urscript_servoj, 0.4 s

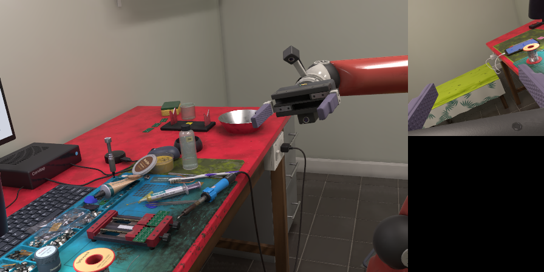R joints -23 -36 -17 126 76 74 101, 255 187 192, 12 99 -7, 97 -13 -19, 110. Torso joints 167. Camera 101 863 402, 40 -86 -32, -91 -39 -10
servoj([-0.4060, -0.6343, -0.2946, 2.1990, 1.3296, 1.2861, 1.7667])
rq_move(0)
set_torso([0.167])

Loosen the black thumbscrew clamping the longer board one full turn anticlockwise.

servoj([-0.4452, -0.6083, -0.3059, 2.2686, 1.4928, 1.2349, 1.6164])
rq_move(54)
